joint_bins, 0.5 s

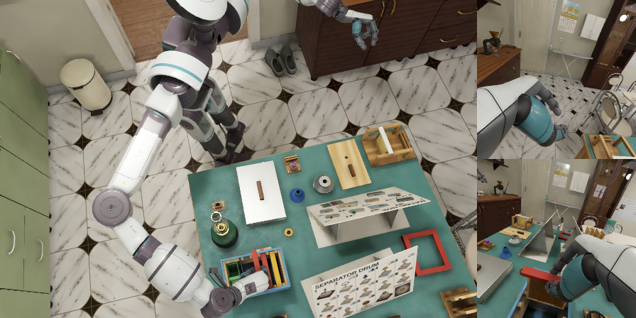R joints 98 97 -105 81 145 -61 -60, 467 -695 245, -4 37 -93, 88 45 15, 0, tips 30 41 154, 32 76 158, 8 43 95. L joints 14 71 -5 130 34 -61 107, 621 371 340, 50 -49 -71, -71 -70 -2, 6, tips 29 -36 154, 30 -81 155, 7 -43 95. Torso joints 556. Base. Camera 538 -828 1661, -19 35 -92, 94 33 -7

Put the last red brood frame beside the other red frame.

122 125 120 126 137 139 115 0 128 128 128 128 128 128 128 128 128 128 128 128 128 128 128 128 12 128 128 128 128 128 128 128 128 128 128 128 128 128
